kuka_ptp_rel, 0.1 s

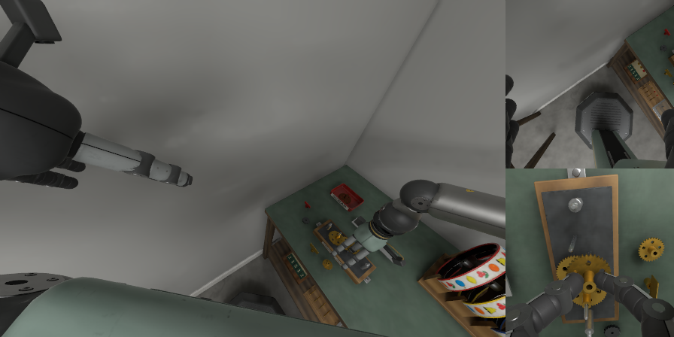R joints 90 66 -114 123 -69 -13 15, 385 -323 116, 0 0 -100, -63 78 0, 8, tips 0 -14 145, 23 90 138, 0 11 147, -23 92 138. L joints 22 132 65 144 -66 67 -82, 244 194 594, 42 0 -91, 0 -100 0, 126, tips 0 76 145, 23 -74 147, 0 -74 147, -23 -74 147. Torso joints 846. Base. Camera 131 11 752, 66 10 -74, 15 -99 0

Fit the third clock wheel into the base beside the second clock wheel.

R: PTP_REL {A1 -0.28, A2 -0.19, A3 -0.06, A4 -0.31, A5 0.28, A6 -0.14, A7 -0.16}
R: GRIP(0.0)
